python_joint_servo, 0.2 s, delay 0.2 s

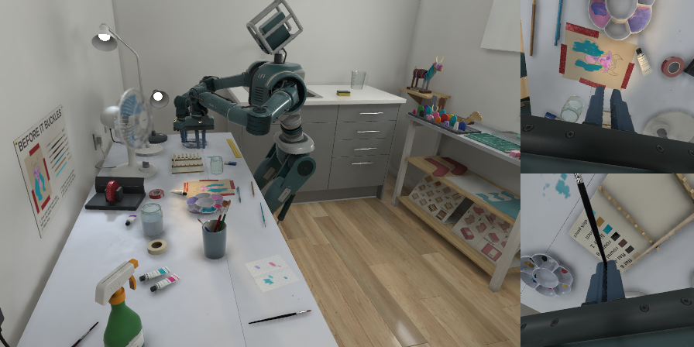R joints 77 27 -90 89 -106 92 98, 480 -127 100, 0 -16 -99, 57 81 -13, 3. L joints 75 57 -71 113 85 -100 143, 418 251 202, -1 0 -100, 100 -1 -1, 12. Torso joints 370. Base. Camera 495 1587 685, -22 -88 -42, -97 23 3
right.servo_j([1.339, 0.466, -1.567, 1.557, -1.847, 1.614, 1.714])
right.gripper.move(0.003)
left.servo_j([1.308, 0.998, -1.234, 1.974, 1.488, -1.737, 2.504])
left.gripper.move(0.012)
torso.move(0.370)
base.move(0.000, 0.000, 0.000)

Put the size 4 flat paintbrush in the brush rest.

right.servo_j([1.296, 0.347, -1.531, 1.398, -1.909, 1.629, 2.271])
right.gripper.move(0.000)
